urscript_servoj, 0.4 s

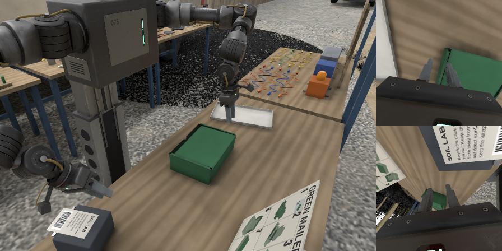R joints 81 94 -125 127 -18 -2 2, 334 -391 928, 39 51 -77, -85 -11 -51, 31. L joints 91 27 -110 112 -70 -16 -4, 493 187 942, 17 0 -99, 3 -100 0, 32. Torso joints 819. Base. Camera 784 -698 1483, -41 73 -54, 86 50 2
servoj([1.4202, 1.6406, -2.1736, 2.2131, -0.3161, -0.0355, 0.0296]) # right
rq_move(183) # right
servoj([1.5943, 0.4697, -1.9258, 1.9605, -1.2276, -0.2795, -0.0707]) # left
rq_move(180) # left
set_torso([0.819])
set_base([0.000, 0.000, 0.0000])

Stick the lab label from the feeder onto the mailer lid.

servoj([1.1695, 1.7749, -2.2886, 1.9513, 0.1608, 0.4735, -0.3818]) # right
rq_move(169) # right
servoj([1.5894, 0.4676, -1.9278, 1.9540, -1.2230, -0.2823, -0.0844]) # left
set_torso([0.822])
set_base([0.000, 0.000, -0.0001])
